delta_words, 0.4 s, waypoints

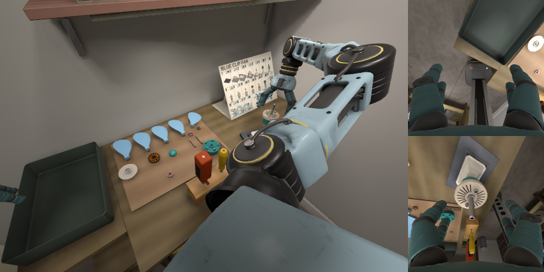R 291 388 549, -14 96 -25, 73 -8 -68, 101, tips 18 -59 132, 19 59 131, -19 58 131, -19 -59 131. L -427 321 90, 0 100 0, 47 0 88, 112, tips 19 66 131, 19 -66 131, -19 -66 131, -19 66 131. Base. Head -62 45. Camera 1401, 0 71 71, 100 0 0

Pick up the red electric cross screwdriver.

R left 90 up 10 near 40 tipnear 2 ccw 17 tipleft 2 close 32t500517500i500483500m500481500r500519500 L near 1 tipaway 0 B500500500 E501500
